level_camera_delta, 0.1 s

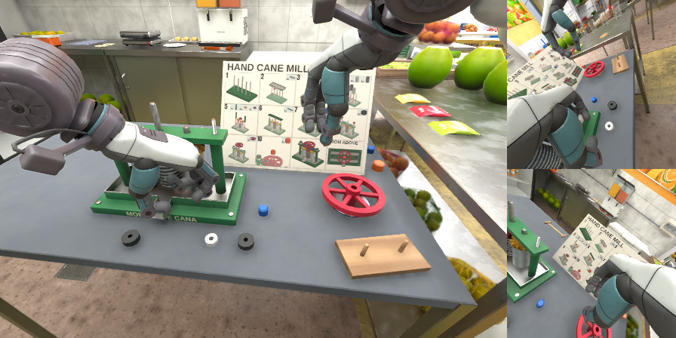R 125 181 375, 0 100 0, -13 0 99, 29, tips 21 34 153, 34 82 154, 9 83 154. L -130 293 291, -1 100 1, -85 0 -52, 21, tips 24 -29 133, 26 -86 135, 9 -54 93. Base. Head 7 36. Camera 397, 0 59 81, 100 0 0

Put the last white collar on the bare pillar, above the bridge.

R500500500500500500501t500500500i500500500m500500500 L522549503500517499501t500500500i500500500m500500500 B500500500 E501500
